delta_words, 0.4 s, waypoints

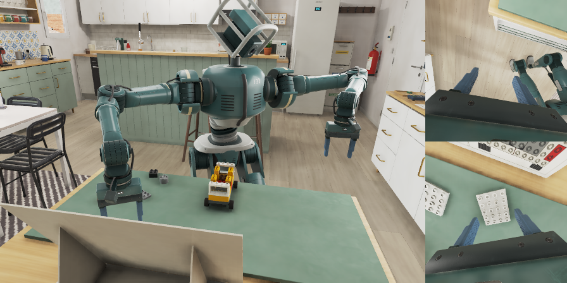R -241 498 654, 0 100 -1, -94 0 -33, 78. L 486 438 1005, 1 100 1, -99 0 17, 75. Base. Camera 546, 0 36 93, 100 -1 0

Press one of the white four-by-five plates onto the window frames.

R right 1 down 21 cw 1 B500500500
